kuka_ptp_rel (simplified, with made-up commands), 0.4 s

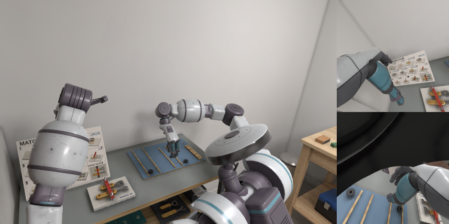R joints 142 43 -93 102 140 -98 -94, 605 -123 140, 0 2 -100, -92 40 1, 39, tips 21 28 153, 33 87 155, 9 87 154. L joints 145 68 -55 106 82 -96 38, 660 397 449, 24 -8 -97, -97 -4 -24, 119, tips 22 14 152, 30 -130 154, 6 -130 154. Torso joints 269. Base. Camera -164 690 884, 64 -65 -40, -70 -71 3

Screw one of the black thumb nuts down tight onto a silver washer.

R: PTP_REL {A1 -1.48, A2 6.81, A3 0.59, A4 1.03, A5 -3.56, A6 -9.75, A7 -11.42}
R: GRIP(38.5)
R: SET_thumb({thumb_x 0.1, thumb_y -1.3, thumb_z 0.0})
R: SET_index({index_x 0.2, index_y 1.0, index_z 0.0})
L: PTP_REL {A1 -0.21, A2 0.04, A3 -0.11, A4 -0.02, A5 -0.06, A6 0.20, A7 -0.03}
SET_torso({t1 1.0})
